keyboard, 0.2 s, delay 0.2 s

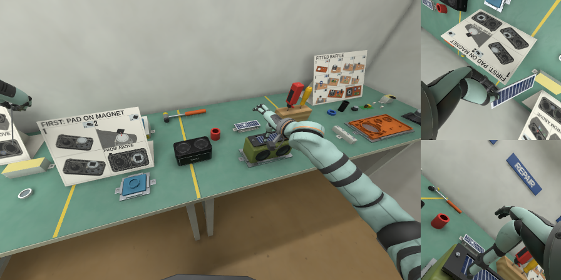R 188 382 469, -20 83 52, -23 -55 80, 81, tips 13 -25 95, 18 103 95, 3 104 96. L -581 248 393, -77 58 27, -63 -62 -46, 0, tips 13 -33 104, 18 -45 105, 4 -44 105. Base. Head 2 37. Camera 566, 0 70 71, 100 0 0

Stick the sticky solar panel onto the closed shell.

R> a19 f5 w5 k2 l1 index 0 -1 2 middle 0 -1 2 L> d22 r6 w4 i3 q5 l6
